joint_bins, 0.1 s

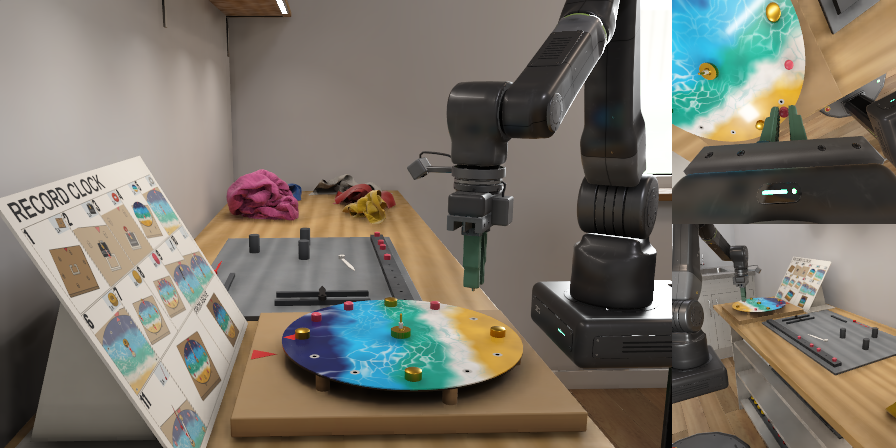R joints -51 29 91 0 60 80, 398 307 105, 0 -1 -100, -49 -87 0, 13. Torso joints 413. Base. Camera 607 1142 344, -2 -98 -19, -100 3 0

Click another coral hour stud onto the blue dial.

128 129 129 128 126 128 6 128 128 128 128
